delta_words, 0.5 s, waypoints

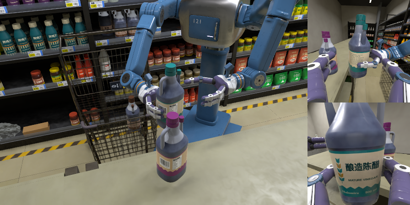R 44 500 657, 64 1 -77, -77 -1 -64, 80, tips 0 -50 145, 12 47 147, -12 47 147. L 136 459 696, -94 1 -34, -34 0 94, 112, tips 0 65 145, 12 -64 147, -12 -64 147. Camera 1499, -2 59 81, 100 3 0

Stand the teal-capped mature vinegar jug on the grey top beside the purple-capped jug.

R up 2 away 1 tipaway 0 close 15t500544491i500463493m500462493 L left 97 near 34 tipnear 2 open 1t500501500i500499500m500499500
